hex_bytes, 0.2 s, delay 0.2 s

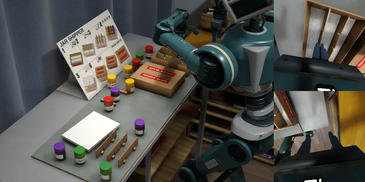R 417 995 1889, 0 100 0, 51 0 86, 60. L 213 1046 1834, 0 100 1, -51 0 -86, 2. Base. Camera 1120, 0 58 82, 100 0 0

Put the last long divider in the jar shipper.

8008008008008008007408017FC83F800800800FFF800800800
